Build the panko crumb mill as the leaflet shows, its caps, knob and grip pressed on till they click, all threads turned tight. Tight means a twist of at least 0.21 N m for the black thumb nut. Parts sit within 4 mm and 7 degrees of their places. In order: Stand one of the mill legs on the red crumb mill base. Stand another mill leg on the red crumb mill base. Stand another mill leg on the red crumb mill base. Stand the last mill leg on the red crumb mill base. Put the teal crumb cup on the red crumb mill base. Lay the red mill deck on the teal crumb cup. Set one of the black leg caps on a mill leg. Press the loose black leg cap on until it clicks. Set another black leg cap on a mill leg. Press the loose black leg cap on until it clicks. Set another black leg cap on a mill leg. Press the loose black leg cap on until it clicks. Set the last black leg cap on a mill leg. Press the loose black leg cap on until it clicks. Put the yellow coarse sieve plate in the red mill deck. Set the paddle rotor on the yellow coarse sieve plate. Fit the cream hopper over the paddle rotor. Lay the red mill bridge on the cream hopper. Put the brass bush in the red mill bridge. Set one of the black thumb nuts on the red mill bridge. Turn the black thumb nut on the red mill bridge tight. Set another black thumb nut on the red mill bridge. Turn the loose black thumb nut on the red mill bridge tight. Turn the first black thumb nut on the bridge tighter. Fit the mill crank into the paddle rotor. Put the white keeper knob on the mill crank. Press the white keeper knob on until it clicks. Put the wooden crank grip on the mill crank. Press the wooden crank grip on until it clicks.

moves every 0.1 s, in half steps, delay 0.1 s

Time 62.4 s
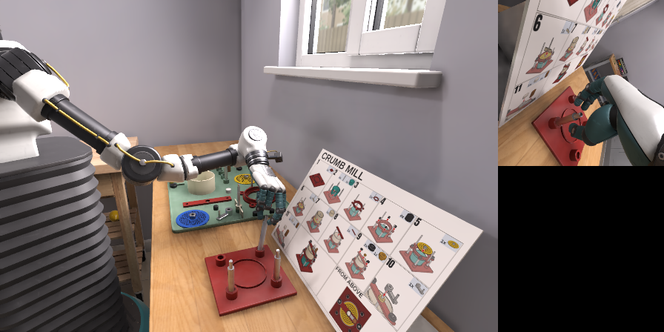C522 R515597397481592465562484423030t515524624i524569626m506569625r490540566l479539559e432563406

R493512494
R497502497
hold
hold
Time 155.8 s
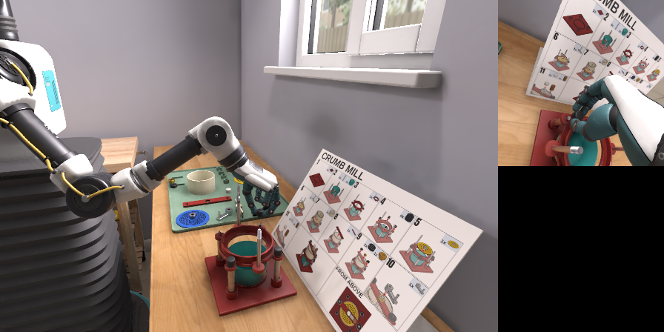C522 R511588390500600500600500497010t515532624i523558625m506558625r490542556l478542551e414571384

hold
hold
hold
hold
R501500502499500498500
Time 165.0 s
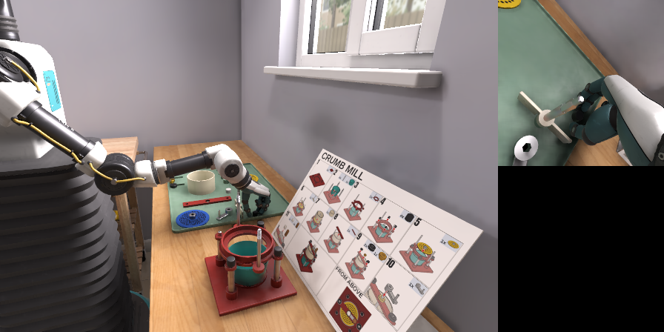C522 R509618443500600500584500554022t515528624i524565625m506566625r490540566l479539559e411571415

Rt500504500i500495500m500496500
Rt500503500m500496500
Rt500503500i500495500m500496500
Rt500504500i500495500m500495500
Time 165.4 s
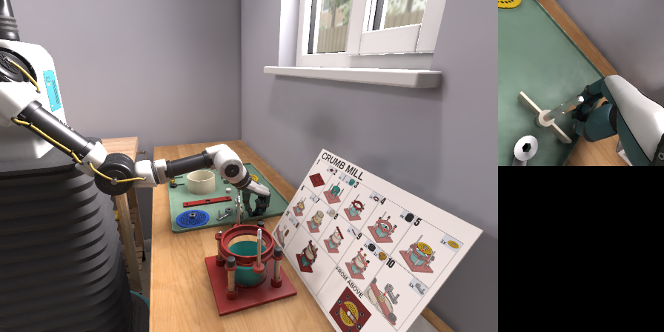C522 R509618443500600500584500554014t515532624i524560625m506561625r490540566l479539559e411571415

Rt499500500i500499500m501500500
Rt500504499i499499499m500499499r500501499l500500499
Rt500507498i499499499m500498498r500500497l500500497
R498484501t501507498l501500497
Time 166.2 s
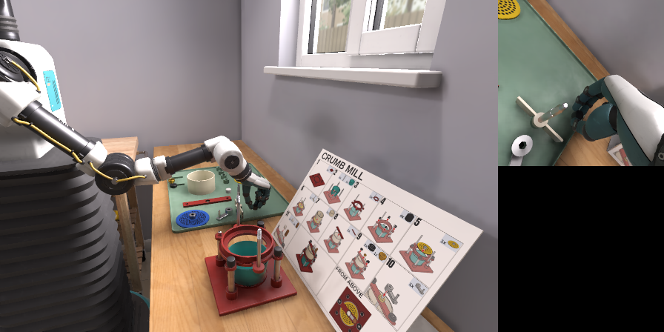C522 R508606442500600500583500556010t516534624i524558625m506560626r490540562l479540555e412571414

R475420439500478500500r500500497l500500498
R466432419500470500500l500500498
R463438411500468500500r500501497l500501498
R463438411501466502500
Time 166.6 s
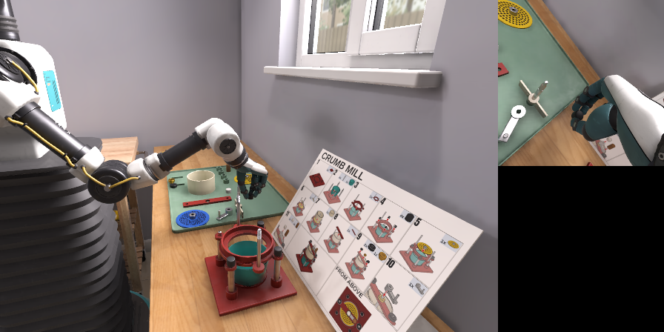C522 R503592427501600500571499570010t516534624i524558625m506560625r490540559l479540553e413573400

R463440411499466503500
R463438411499466503500r500501499l500501499
R463440411501466502500
R462438410501466502500
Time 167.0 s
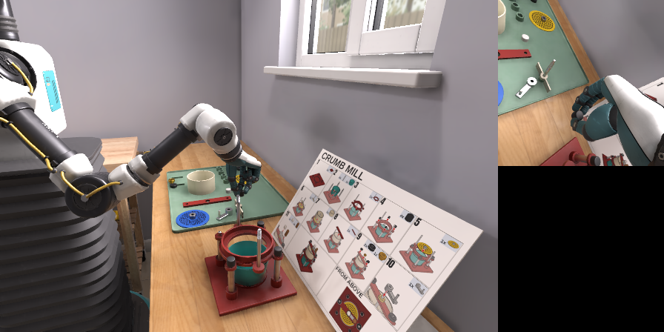C522 R496580409501600500552500585010t516534624i524558625m506560625r490541557l478541552e415568376

R462440410501466502500i499498499r499501499l500501499
R462444410500466500500
R462456405500466500500
R466488419501470502500
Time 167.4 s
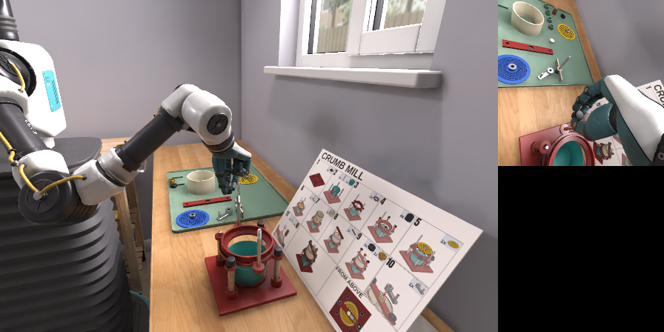C522 R488570390501600499531500595011t516534624i523558625m506560625r490542556l478542551e413556352

R475532441503478501500
R485566469503488501500
R494578490
R497572499
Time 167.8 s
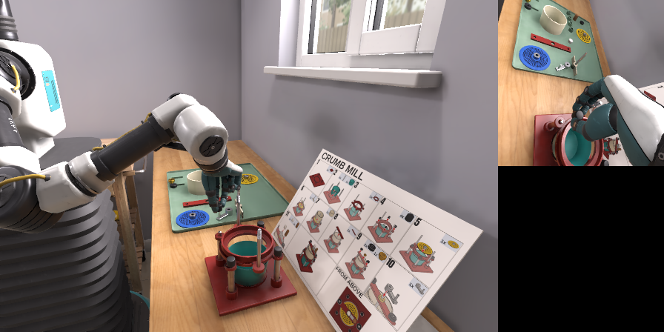C522 R485581381500600501520499598011t516534624i523558625m506560625r490542556l478542551e408555345

R498558501
R498536501
hold
R499500503
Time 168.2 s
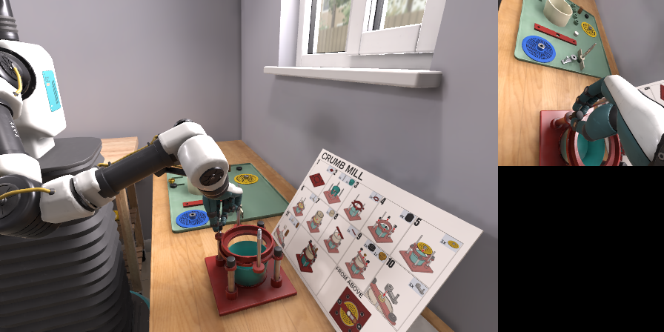C522 R485590381500600501521499598011t516534624i523558625m506560625r490542556l478542551e406558346

hold
hold
R499496503498490501500
R500498504498482501500
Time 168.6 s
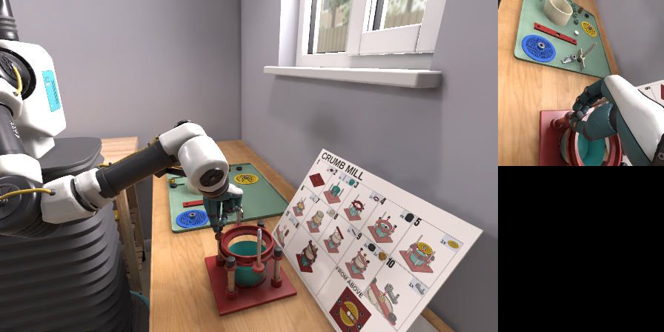C522 R485590382500600500518500598011t516534624i523558625m506560625r490542556l478542551e407559348

R500500504498486501500
hold
R496502502
R496504502
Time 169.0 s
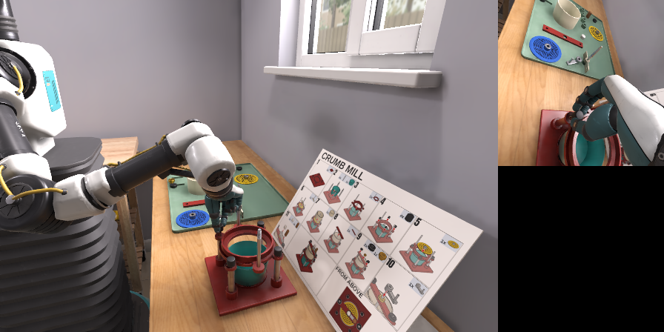C522 R485591382499600500512501599011t516534624i523558625m506560625r490542556l478542551e409559350

R496508502
R498508501
R498508501
R499506503
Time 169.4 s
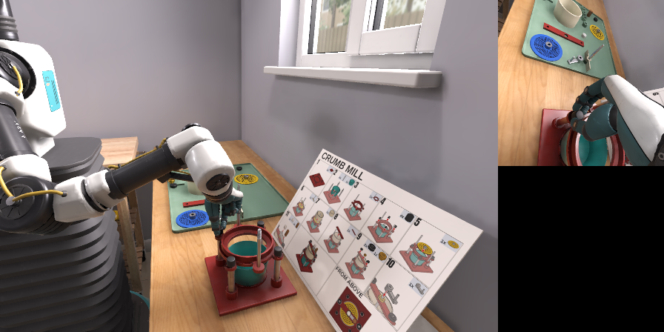C522 R485593382499600500512501599011t516534624i523558625m506560625r490542556l478542551e408560351

hold
hold
Rt499508498i500499500r500501500
R496498502
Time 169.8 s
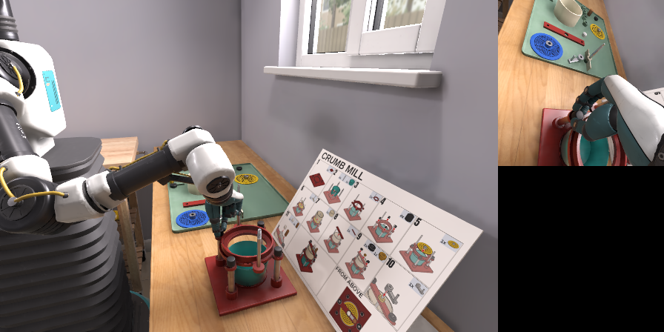C522 R485594382499600499512501599011t516534624i523558625m506560625r490542556l478542551e408560351

hold
R498496501t500504499m500497499
Rt501500500i500499500m500499500r500499500
R498490501t500497500i500502500m500502500
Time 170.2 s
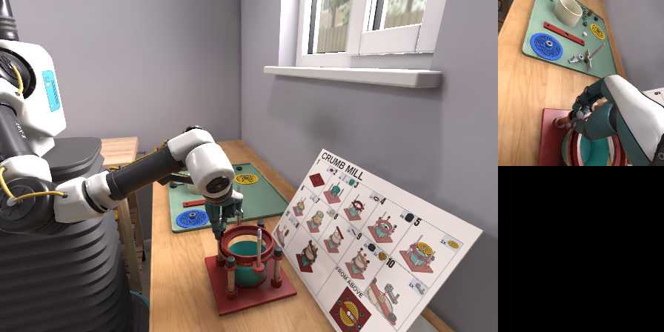C522 R485594382499600500512501599011t515533624i524559625m506561626r490543556l478542551e408560351

R496482502t500497500i500503500m500503500
R496476500501498497500
R497476497507500495500i500502500m500502500l500500501
R497482497507500495500i500502500r500498503l500499501
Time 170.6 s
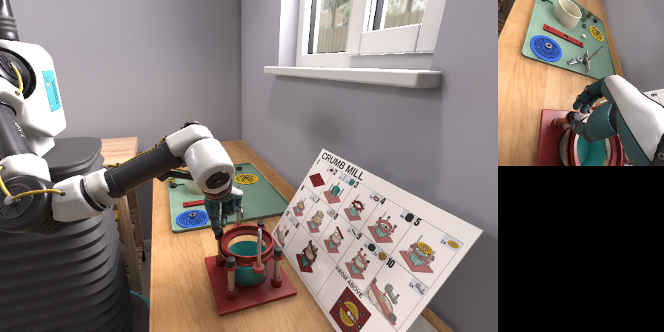C522 R485590382501600501512499599017t515530624i524561625m506563626r490542556l478542551e408559348

Rt500499500i500502500r500499506l501498505
Rr500499505l501498506
Rl501499504
Ri500501500r500500502
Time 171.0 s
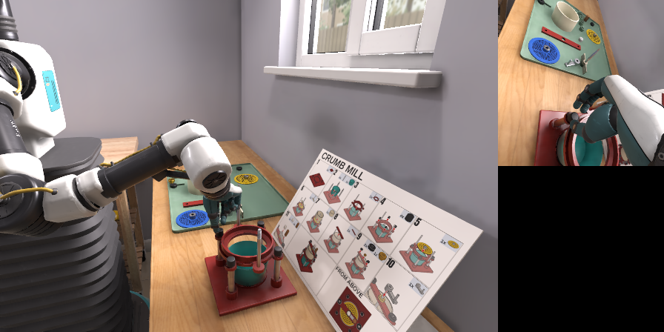C522 R485590382502600503512497599019t515530624i524563625m506564626r490540562l478540556e407558347

Rt500508500i497493500m498493500r501494503l502496503
Rt500510500i497490500m498490500
Ri498491500r500494503l502496503
Rt500504500r500497503l501498502
Ri500499500
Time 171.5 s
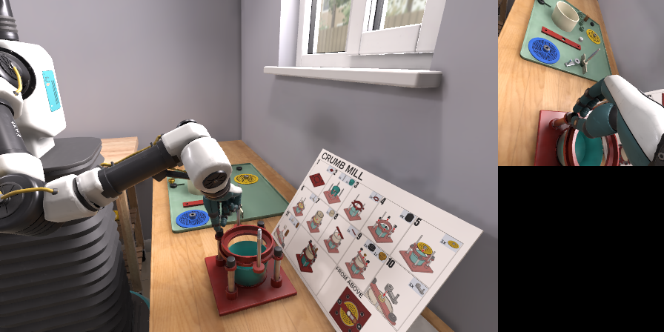C522 R485590381502600503512497599001t515539624i521555625m504555626r491534566l480535559e407558347

hold
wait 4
R496500502
R496504502502502499500
R497510503
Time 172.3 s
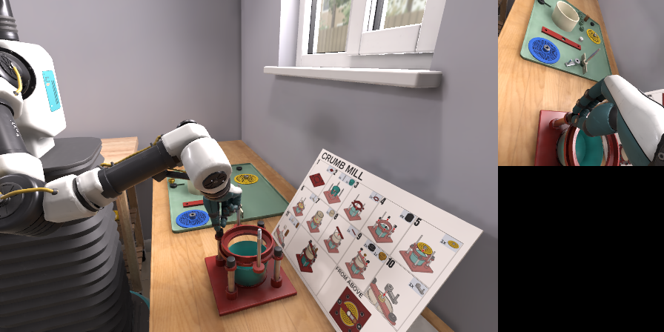C522 R485590382502600503512497599000t515539624i521554625m504554626r491533568l480535560e407558347

R498512501
R498516501m499502500
R498522501t500501500m499504501
R497524499506498500500t500502500m498506503
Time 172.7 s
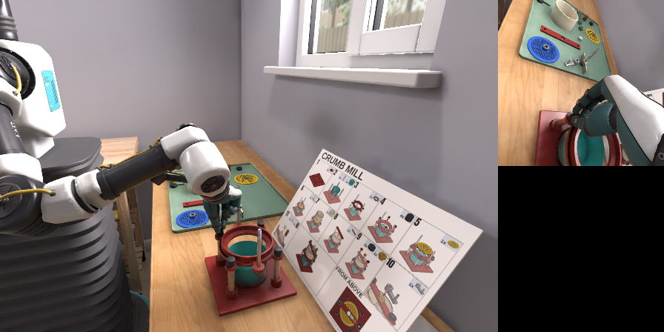C522 R485592382503600504512496599000t515539624i521554625m504553623r491533568l480535561e407559347

R497524497513500499500t500502500m498507505
R498526496515500500500m499508506
R499524498516500502500t501500500i500499500m500506506
R500516500506500504500t503498500m501506505
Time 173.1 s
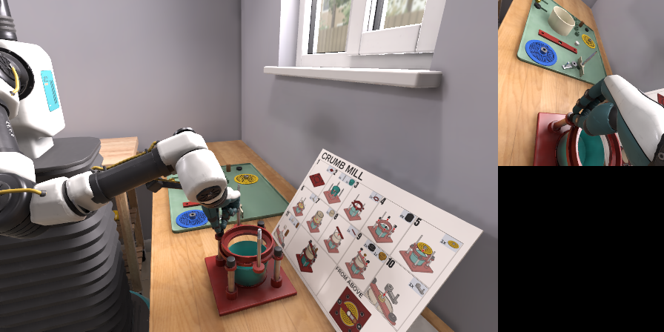C522 R485591381505599514512486598000t514541624i521554625m503554625r491533568l480535561e405557344

R499506503493500505500
R498494505483500505500t500498501m501500500
R499484507480500504500t499497501
Rt499499501m499500498
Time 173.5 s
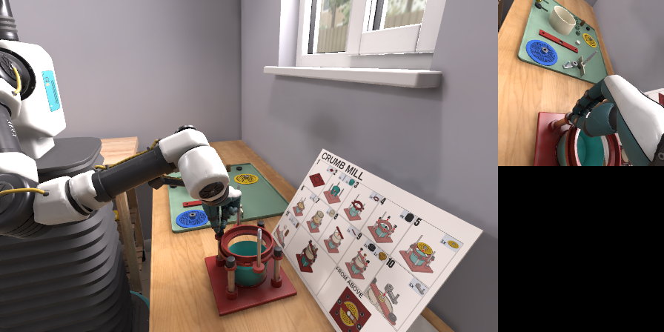C522 R485590381503600506512494599001t515538625i521554626m505555626r491533568l480535561e406558346

R497488503t500501500m499500499
hold
R496494502
hold
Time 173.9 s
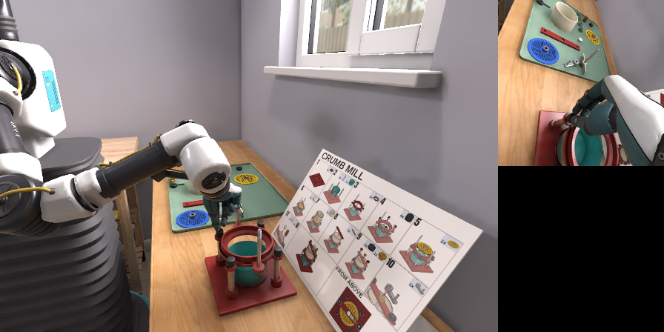C522 R485589382502600504512496599000t515539625i521554626m504555625r491533568l480535561e407558346

hold
R499472503t500494500i503506500m502505501r499506496l499504498
R499446503t500488500i503513500m502512501r499507499
R502422499498502501500i502512500m502511500
R510416498498508501500l500501501
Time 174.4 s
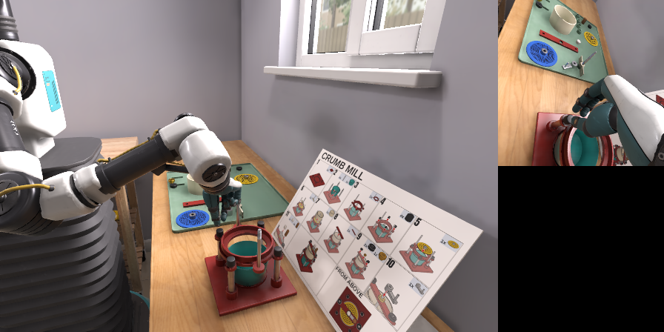C522 R485583382502600504512496599015t515532625i524562625m505562626r490538565l479538559e409554345

R534444494498518501500
R556486489498526501500r500501500
R566518487499532503500
R570532486497534503500
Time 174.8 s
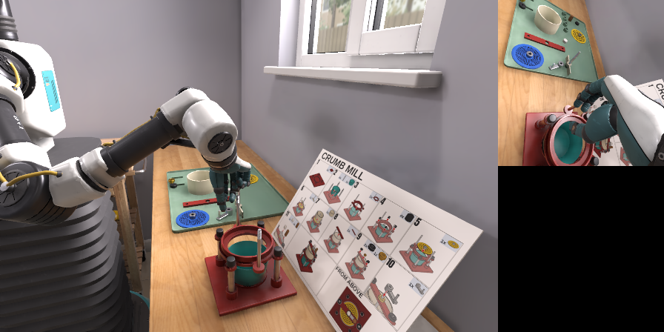C522 R494575380502600502526497597024t515527625i523566625m506566625r490540566l479539560e416553351

R568538487496534502500
R563536489496530502500
R550528490496526500500
R536518492497520499500
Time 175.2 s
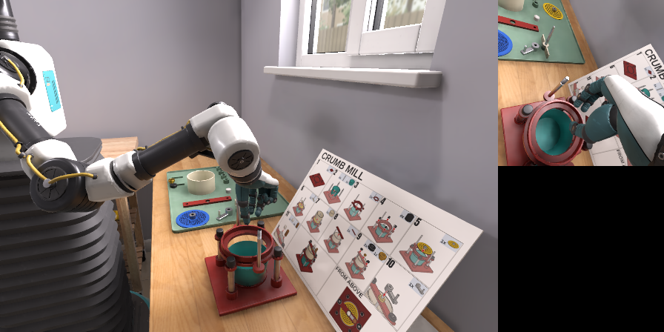C522 R508582377499600501547500588024t515527625i523566625m506566625r490540566l479539560e423553362

R518510497
R504502500
hold
hold
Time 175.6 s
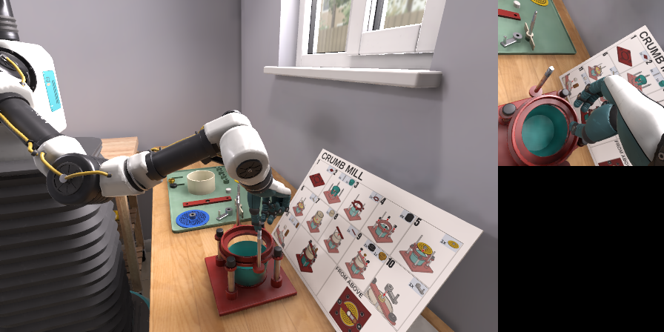C522 R511585376500600500552500585024t515527625i523566625m506566625r490540566l479539560e424553364

hold
hold
hold
R496496500
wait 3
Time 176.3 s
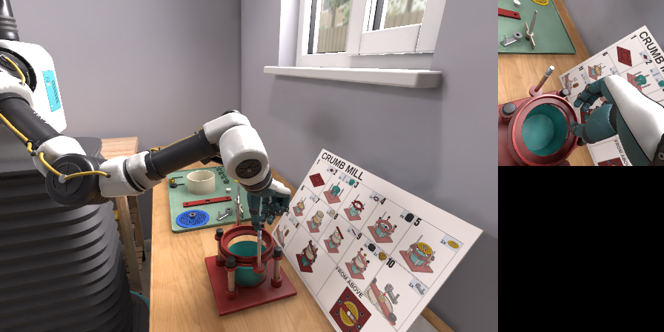C522 R511585376500600500552500585024t515527625i523566625m506566625r490540566l479539560e424553363

B500500502
B500499510
B500499520
B500499531
B499498541
